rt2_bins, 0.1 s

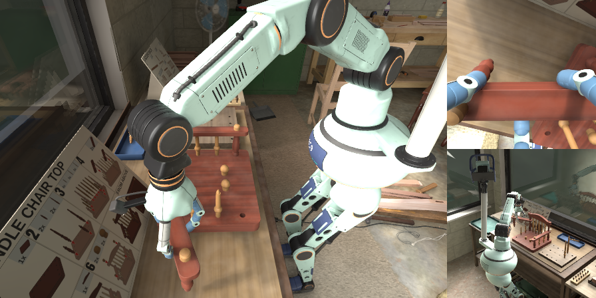R 521 388 177, 1 -2 -100, -17 -99 1, 67, tips 0 -49 146, 44 24 146, -22 13 148. Base. Camera 439 707 633, -3 -79 -61, -100 3 1

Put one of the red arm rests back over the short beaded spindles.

0 123 126 131 129 128 137 161 128 128 128 128 128 128 128 128 128 128 128 128
